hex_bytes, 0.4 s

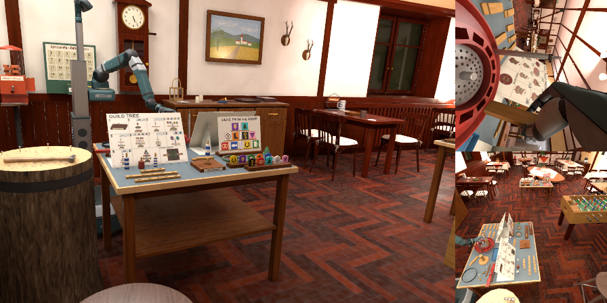R -343 371 2169, 32 57 -76, 94 -24 22, 13, tips 12 25 125, 16 61 125, 7 45 63. Base. Camera 1311, 1 25 97, 100 -5 0

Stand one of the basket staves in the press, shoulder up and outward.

8BD80887A7F47FB7EDFFF800800800800800800800800800800800800
